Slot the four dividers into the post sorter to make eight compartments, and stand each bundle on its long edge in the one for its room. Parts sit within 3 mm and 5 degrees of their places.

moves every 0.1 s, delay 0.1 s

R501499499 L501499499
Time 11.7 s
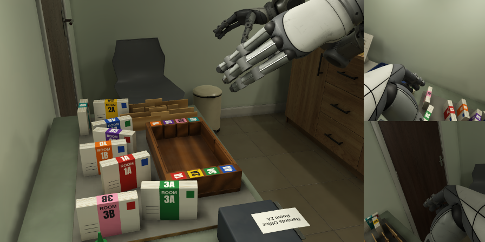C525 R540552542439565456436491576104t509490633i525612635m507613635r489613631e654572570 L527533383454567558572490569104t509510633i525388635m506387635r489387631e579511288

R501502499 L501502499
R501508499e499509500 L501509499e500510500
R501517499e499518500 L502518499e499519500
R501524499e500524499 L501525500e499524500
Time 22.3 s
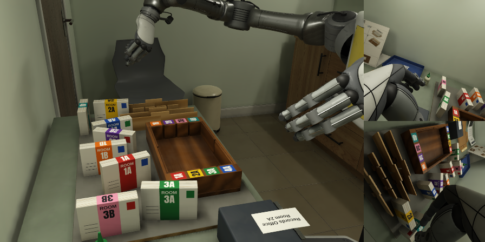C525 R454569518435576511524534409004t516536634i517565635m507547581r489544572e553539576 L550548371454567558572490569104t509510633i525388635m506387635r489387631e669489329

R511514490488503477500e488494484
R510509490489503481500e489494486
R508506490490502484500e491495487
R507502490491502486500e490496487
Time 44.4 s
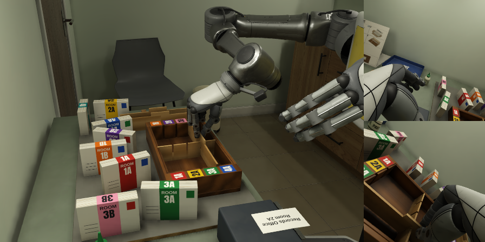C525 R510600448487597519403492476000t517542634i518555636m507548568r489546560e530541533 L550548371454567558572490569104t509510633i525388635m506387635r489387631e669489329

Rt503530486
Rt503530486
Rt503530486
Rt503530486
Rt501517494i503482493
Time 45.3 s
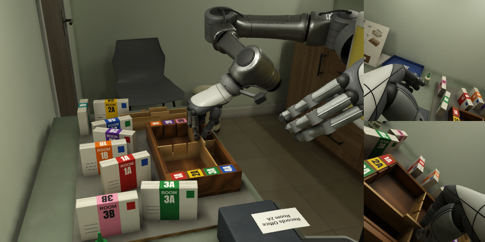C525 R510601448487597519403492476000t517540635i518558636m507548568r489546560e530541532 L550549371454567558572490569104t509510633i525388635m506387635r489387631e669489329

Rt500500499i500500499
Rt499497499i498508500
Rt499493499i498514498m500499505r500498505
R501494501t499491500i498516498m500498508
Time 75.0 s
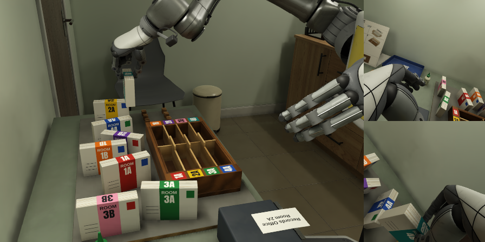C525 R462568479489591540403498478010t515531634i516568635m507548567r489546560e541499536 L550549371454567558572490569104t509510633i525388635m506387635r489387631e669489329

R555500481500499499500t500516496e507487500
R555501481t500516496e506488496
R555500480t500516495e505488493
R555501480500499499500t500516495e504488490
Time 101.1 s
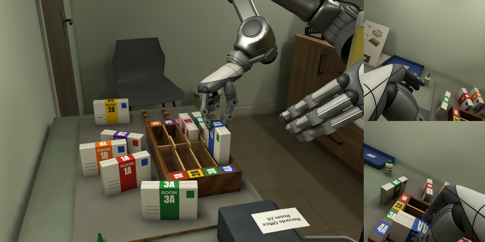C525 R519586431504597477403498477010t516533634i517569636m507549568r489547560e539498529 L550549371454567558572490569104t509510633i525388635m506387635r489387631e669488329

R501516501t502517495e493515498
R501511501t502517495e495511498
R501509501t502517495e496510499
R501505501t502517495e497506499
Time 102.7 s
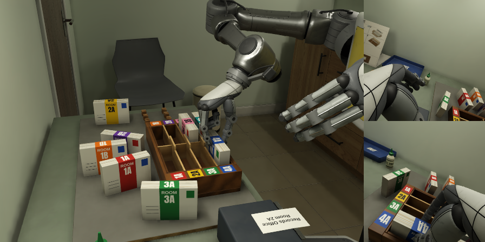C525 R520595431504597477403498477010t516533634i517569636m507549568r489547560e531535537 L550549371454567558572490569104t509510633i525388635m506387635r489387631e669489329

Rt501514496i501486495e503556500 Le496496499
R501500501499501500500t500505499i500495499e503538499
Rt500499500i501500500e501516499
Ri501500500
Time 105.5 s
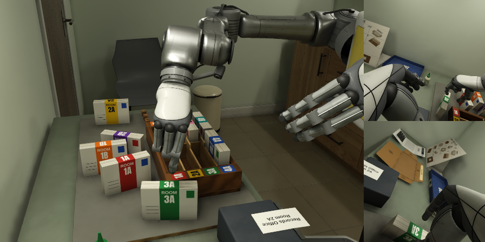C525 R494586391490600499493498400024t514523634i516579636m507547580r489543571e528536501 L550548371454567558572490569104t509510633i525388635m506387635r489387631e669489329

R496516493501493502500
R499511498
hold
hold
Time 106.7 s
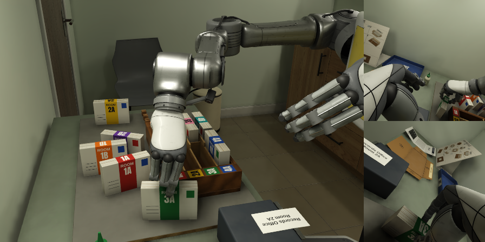C525 R492598388488599500502500400013t515529634i517570636m507547580r489543571e529544494 L550548371454567558572490569104t509510633i525388635m506387635r489387631e669489329

Rt501506498i501494498m500500499r500500499
Rt501513497i502488496m500500496r500500497
Rt501518496i502484495
Rt501517496i502485495m500500497r500500497
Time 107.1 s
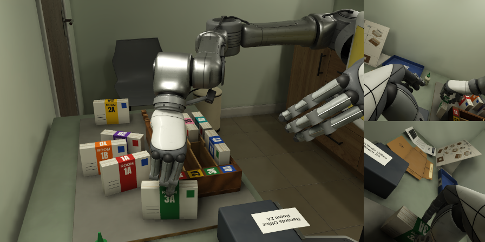C525 R492598388488599500502500400011t515531634i517568635m507547578r489543569e529544494 L550549371454567558572490569104t509510633i525388635m506387635r489387631e669489329

R502497501t501517495i502484495m500500497r500500497
R502488501t501517495m500500497r500500497
R501478502500502500500t501517495m500500497r500500497
R502468503500508500500t501516495m500500497r500501497
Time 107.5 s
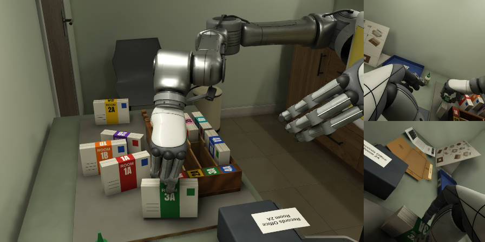C525 R492596388488599500502500400010t515532634i516568635m507548574r489543565e529543494 L550549371454567558572490569104t509510633i525388635m506387635r489387631e669489329

R503465505500513500500t501516495i503483494m500500497r500501497
R503465506500517500500t501516495m500500497r500501497
R504469508501518499500t501516495m500500497r500501498e502473506
R505471510501519499500t501517496m500501497
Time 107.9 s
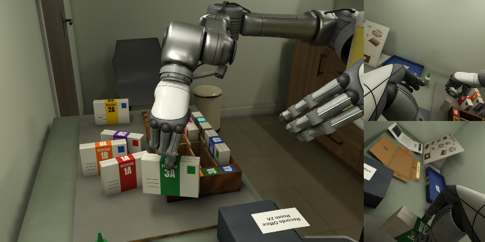C525 R493582390488599502482500402010t515531634i517568635m507548570r489545561e529534497 L550548371454567558572490569104t509510633i525388635m506387635r489387631e669489329

R506473512501519499500t501517495r500502499
R507475515501519500500t501517495
R508477518501519500500t501517495
R509480521501518500500t501517495
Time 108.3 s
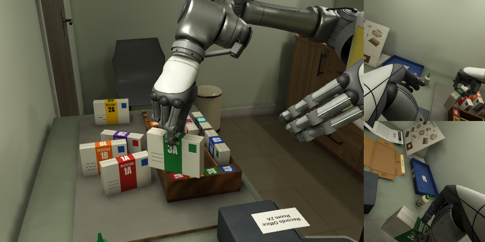C525 R495572395490599507457502410011t515531634i517568635m507549568r489547560e530524501 L550549371454567558572490569104t509510633i525388635m506387635r489387631e669489329

R510483523501518499500t501517495
R511485524501519499500t501517495
R511488525501519499500t501517495e504483512
R511491526501519499500t501517495e504484512
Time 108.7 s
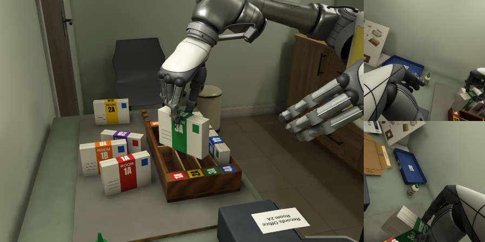C525 R499566404494599509434503425011t515531634i517568635m507549568r489547560e531517507 L550548371454567558572490569104t509510633i525388635m506387635r489387631e669489329

R512494526501519499500t501517495e504487511
R512497527501519499500t501517495e504488511
R512499527501518499500t501517495e503491510
R512500527502518499500t501517495
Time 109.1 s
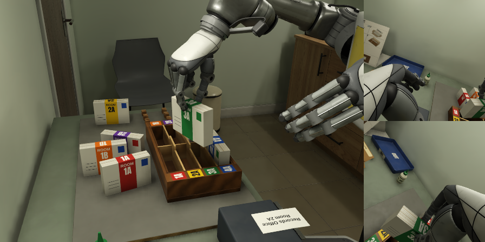C525 R503564415497599511417504445011t515531634i517568635m507549568r489547560e532511513 L550548371454567558572490569104t509510633i525388635m506387635r489387631e669489329

R512505527502519499500t501517495
R511512525501518499500t501517495
R509519522501515499500t500517495i502484495
R506521515501510499500t500517495
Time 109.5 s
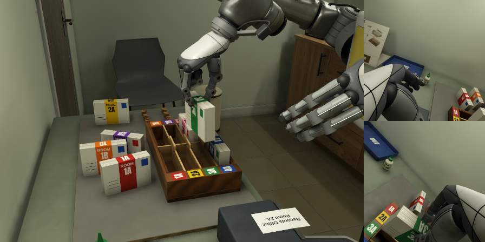C525 R508567425501599512405505468011t515531634i517568635m507549568r489547560e533509517 L550549371454567558572490569104t509510633i525388635m506387635r489387631e669488329

R504519507501505499500t501517495
R503511502t501517495
R502504501t501517495
Rt500517495
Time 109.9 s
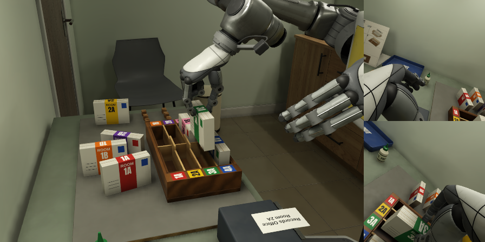C525 R509574428503599513403506475011t515531634i516568635m507549568r489547560e532512518 L550549371454567558572490569104t509510633i525388635m506387635r489387631e669489329

Rt500517495
R501500501t500517495
R500507501t500517495
R500515501t500517495
R500523501t500517495e496514498
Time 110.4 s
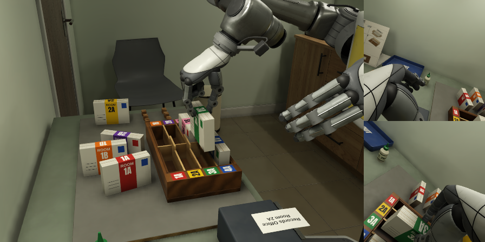C525 R509575428503599513403506475011t515531634i516568635m507549568r489547560e532513518 L550548371454567558572490569104t509510633i525388635m506387635r489387631e669488329

R500528501t500517495e496515496
R501530501t500517495
R501528501t500517495
R501522501t500517495
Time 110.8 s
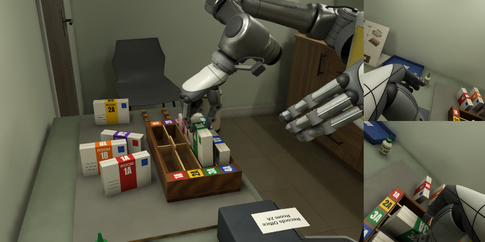C525 R509586428503599513403507475011t515531634i516568635m507549568r489547560e530519517 L550549371454567558572490569104t509510633i525388635m506387635r489387631e669489329

R501516501499501500500t500517495
R501511501t500517495
R501509501t500517495
Rt500517495
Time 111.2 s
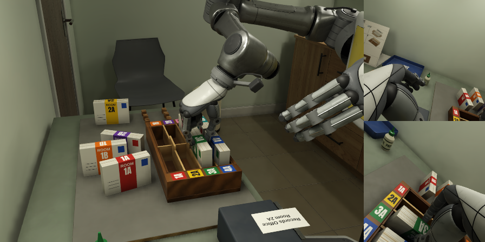C525 R509594428503599513403507475011t515531634i516568635m507549568r489547560e529525516 L550548371454567558572490569104t509510633i525388635m506387635r489387631e669489329

R501501501t500517495
Rt500517495
Rt500517495
Rt499513496i502487496
Rt500504499i501496499
Rt500499500i500501500
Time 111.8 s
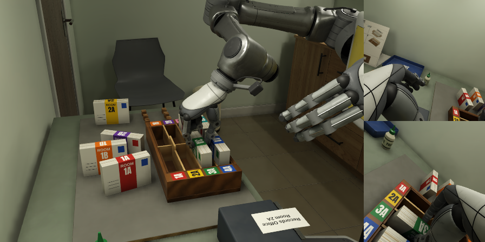C525 R508595428503599513403506475011t515531634i516568635m507549568r489547560e529526516 L550548371454567558572490569104t509510633i525388635m506387635r489387631e669489329

R500499501
R500497501i500501500
R499488501t500499500
R497478505500499500500t500497500i500503500
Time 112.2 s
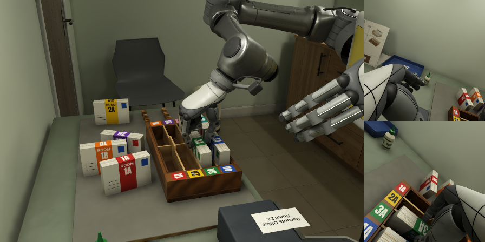C525 R508595428503599513403507475014t515529634i516570635m507549568r489547560e529526516 L550549371454567558572490569104t509510633i525388635m506387635r489387631e669489329

R487473517500495501500t499493500i500507500m500499503r500499503e505484520
R477475529501490502500i500508500m500498506r500499505e507485534
R471482536501485503500m500500506r500499506e509491542
R471489536501482504500t500499500m500500507r500499506
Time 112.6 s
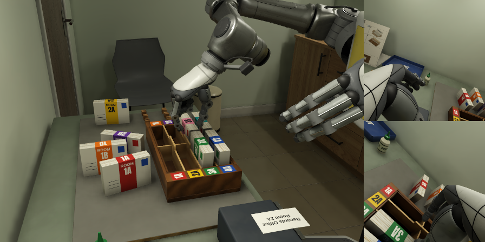C525 R501585435500599514406505466023t514523634i517577635m507547572r489546564e531520524 L550548371454567558572490569104t509510633i525388635m506387635r489387631e669488329

R472493534502481505500m500500506r500499505
R473494533502481505500m500499505r500498504
R474496533501481504500m500500503
R474498534501480504500
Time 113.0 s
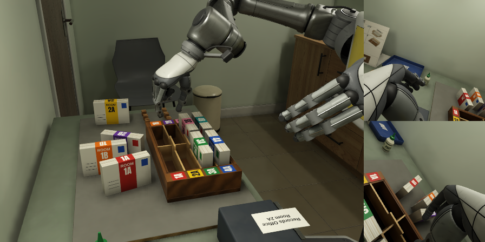C525 R489582449490598515418501442024t514523634i517579635m507547579r489544570e535520541 L550549371454567558572490569104t509510633i525388635m506387635r489387631e669489329

R473498534501480505500
R473498534502481505500e513499526
R472498534502481504500e512496521
R473499534502481504500e511496518
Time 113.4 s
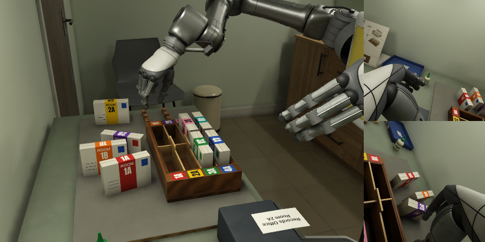C525 R477582463480597513438498422024t514523634i517579635m507547580r489543571e540521554 L550548371454567558572490569104t509510633i525388635m506387635r489387631e669489329

R473500534501480505500
R473500534501480505500
R472501535502481504500
R473501535502481504500
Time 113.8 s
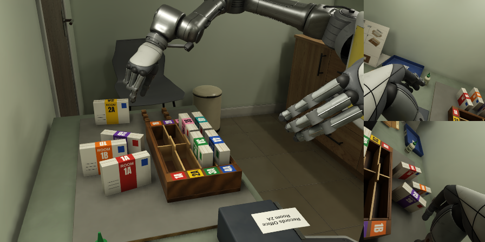C525 R465582476471596508462497408024t514523634i517579635m507547580r489543571e544520561 L550548371454567558572490569104t509510633i525388635m506387635r489387631e669489329

R473502534502480505500
R473503533502480505500
R473505533503480504500
R473507534503481504500
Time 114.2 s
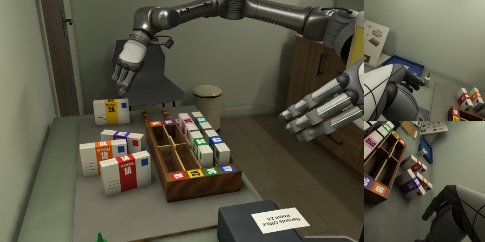C525 R453583490464593502489497401024t514523634i517579635m507547580r489543571e544526562 L550548371454567558572490569104t509510633i525388635m506387635r489387631e669489329

R472511534502483504500
R472515533501486504500
R480518525501491502500
R490517514501496501500
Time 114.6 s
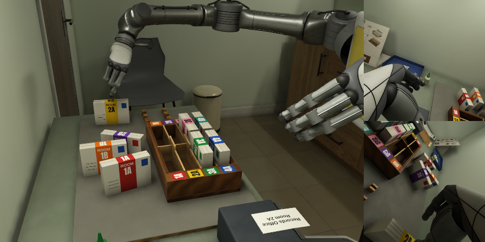C525 R441589503460592494512499401024t514523634i517579635m507547580r489543571e539537556 L550548371454567558572490569104t509510633i525388635m506387635r489387631e669489329

R497509505
R500502502
hold
hold
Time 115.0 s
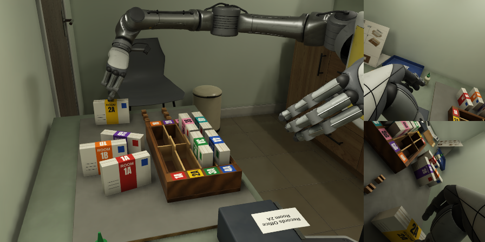C525 R439592505460591494514500401024t514523634i517579635m507547580r489543571e537541553 L550548371454567558572490569104t509510633i525388635m506387635r489387631e669489329

R501509501t500502500i499499500e499502497
R502518502t501505500i500495500
R502517502i500495500
R502508501t501504500i500495500
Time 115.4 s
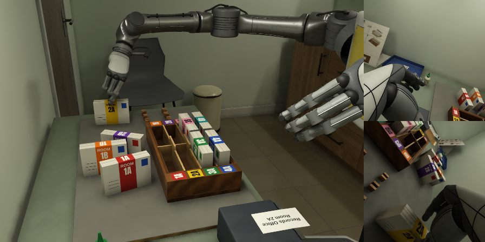C525 R439597506460592495513500401020t514526634i516576635m507547580r489543571e537542553 L550548371454567558572490569104t509510633i525388635m506387635r489387631e669488329

R501501500t501504500i500495500
Ri500495500
Rt501504500i500495500
Rt500504500i500495500
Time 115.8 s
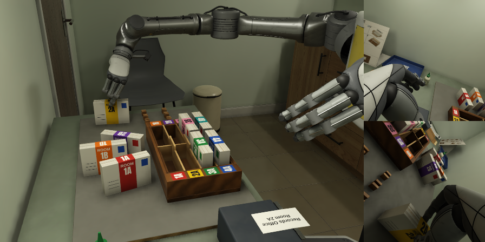C525 R439598506460591494513500401013t515530634i517571636m507547580r489543571e537543553 L550548371454567558572490569104t509510633i525388635m506387635r489387631e669489329

Rt500502499i500497499
Rt500508498i501491497m500500498r500500499
Rt501515496i502485495m500500496r500500497
R502497500t501517495i502484495
R502488500t502517495i503484495m500500497r500500497
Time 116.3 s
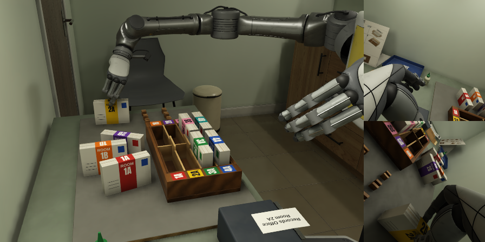C525 R439599506460591494513500401011t515531634i516568635m507547578r489543570e537543553 L550548371454567558572490569104t509510633i525388635m506387635r489387631e669489329

R503476498500501501500t501517495m500500497r500500497
R507461493500505501500t501517495m500500497r500500497
R511453487501510500500t501516495m500500497r500500497e509468512
R517454479501514499500t501516495m500500497r500501497e511462512
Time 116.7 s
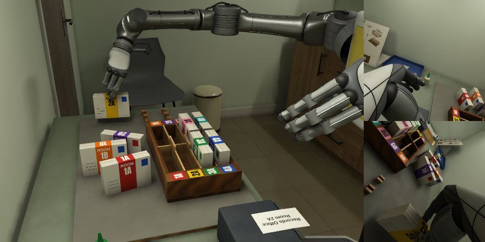C525 R440590505459591496511500401010t515532634i517568635m507547574r489543566e538539555 L549549371454567558572490569104t509510633i525388635m506387635r489387631e669489329

R521461472501517499500t501516495i502483495m500500497r500501497
R524469468500519500500t501516496m500500497
R526475466500520500500t501516496m500500497r500501498
R528480464500520499500t501516495m500501498
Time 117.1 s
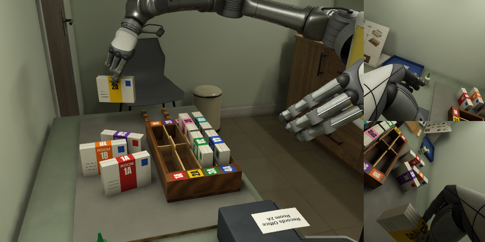C525 R448574494460591507487502401010t515532634i517568635m507547570r489544562e543523560 L550548371454567558572490569104t509510633i525388635m506387635r489387631e669489329

R529483462500520499500t501517495m500501498r500501499
R529487461500520500500t501517495r499502499
R529489461500520500500t501517495
R529491461500520500500t501517495e493484476
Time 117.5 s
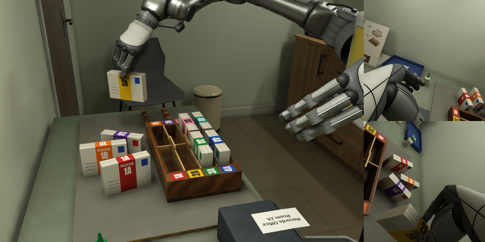C525 R459567479464592519460503408010t515532634i517568635m507548568r489546560e545510557 L550548371454567558572490569104t509510633i525388635m506387635r489387631e669489329

R529493461500520499500t501517495e491485471
R529494461500520499500t501517495e490487467
R529496461500520499500t501517495e489488462
R529497461500520500500t501517495
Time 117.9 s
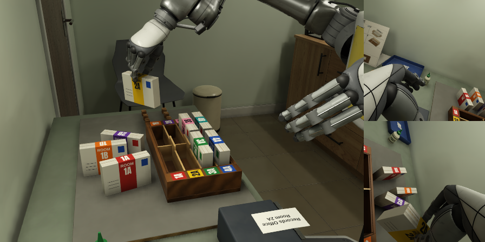C525 R471565464472592528436504423010t515532634i517568635m507548567r488547560e543504547 L550549371454567558572490569104t509510633i525388635m506387635r489387631e669489329

R528497461501520500500t501517495
R528499461501520500500t501517495
R529500461501520499500t501517495
R529502462501519499500t501517495e497491444
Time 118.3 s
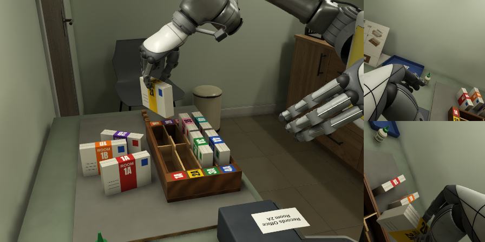C525 R483564447481591536417505444010t515532634i517568635m507548567r488547560e539500528 L550549371454567558572490569104t509510633i525388635m506387635r489387631e669489329

R529505462501519500500t501517495e500493442
R529512463500516500500t501517495e500499445
R527517466500512500500t501517495
R518519477500507500500t501517495
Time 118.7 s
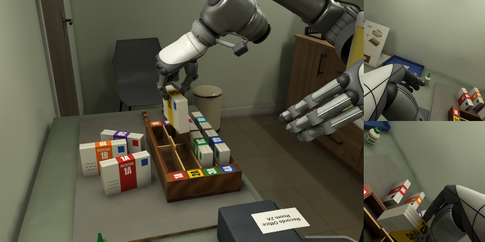C525 R495567432492591540405506468010t515532634i517568635m507548567r488547560e538497506 L550549371454567558572490569104t509510633i525388635m506387635r489387631e669489329

R510518489500503500500t501517495
R504510498500501500500t501517495
Rt501517495
R501499501t501517495
